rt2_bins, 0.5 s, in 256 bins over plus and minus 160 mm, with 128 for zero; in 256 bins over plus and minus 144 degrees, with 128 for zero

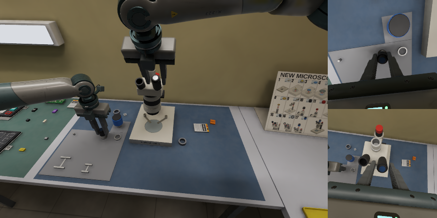R 576 75 329, 50 -2 -87, -2 -100 1, 43. L 566 344 39, 0 0 -100, 0 -100 0, 31. Base. Camera 140 10 579, 75 7 -66, 9 -100 0

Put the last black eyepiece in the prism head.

0 109 84 174 128 136 113 169 125 109 223 128 123 128 255 128 128 128
